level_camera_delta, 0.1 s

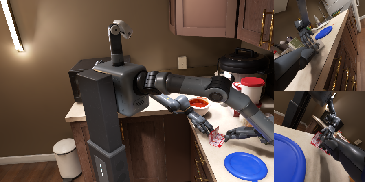R 455 748 939, -19 97 15, -68 -24 69, 0, tips 58 103 74, 29 103 124, 6 108 125, -18 103 121. L 300 769 1091, 11 98 -16, -72 19 67, 2, tips 58 -103 74, 30 -119 117, 6 -124 121, -19 -120 116. Camera 1675, -4 38 92, 100 10 0

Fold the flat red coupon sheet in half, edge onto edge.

R500501501500499501500t500500500i500500500m500500500r500500500 L499502500501500501498t500499500i500500501m500504500r501501500
